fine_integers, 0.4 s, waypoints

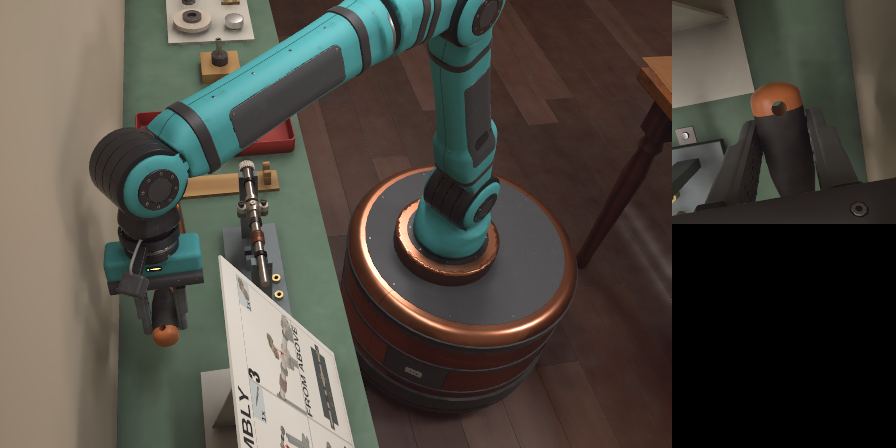R 772 341 952, 4 23 -97, 99 -15 0, 33. Camera 783 827 1684, -29 -59 -75, -93 36 8
77196,34135,95185,-22530,-19427,-2739,3268

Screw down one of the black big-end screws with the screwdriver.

77227,34184,101647,-22511,-19427,-2725,11
